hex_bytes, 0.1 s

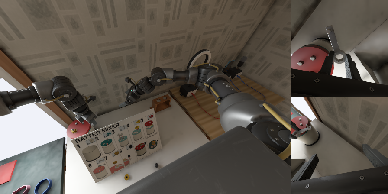R -142 518 458, -71 69 14, 20 0 98, 110. L -320 567 314, 2 100 4, 84 0 -55, 28. Base. Camera 741, 0 74 67, 100 0 0

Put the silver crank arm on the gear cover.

80080080080080080000072A764786817805821FFF800800800
